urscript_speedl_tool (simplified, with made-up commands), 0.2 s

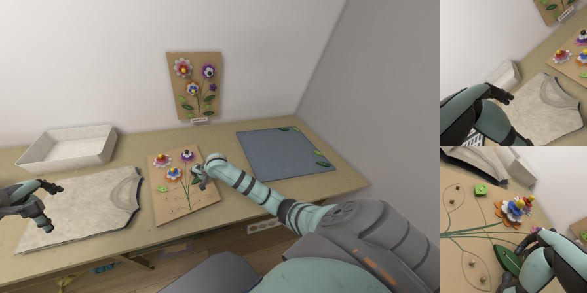R -73 588 374, 0 100 0, -75 0 66, 20, tips 14 17 91, 14 61 92, 6 37 53. L -367 353 141, 0 100 0, 50 0 -87, 81, tips 13 10 103, 18 -89 104, 3 -90 105. Base. Head -30 40. Camera 606, 3 70 71, 100 -5 0

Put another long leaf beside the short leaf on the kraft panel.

right: speedl(in_tool([0.000, 0.000, 0.000, 0.00, 0.00, 0.00]), a=5)
right: rq_move(186)
right: set_thumb([0.000, 0.000, 0.000])
right: set_index([-0.005, 0.005, 0.000])
right: set_middle([0.000, 0.000, 0.000])
left: speedl(in_tool([0.000, 0.000, 0.000, 0.00, 0.00, 0.00]), a=5)
left: rq_move(0)
left: set_thumb([0.000, 0.000, 0.000])
left: set_index([0.000, 0.000, 0.000])
left: set_middle([0.000, 0.000, 0.000])
set_base([0.000, 0.000, 0.00])
set_head([0.00, 0.00])
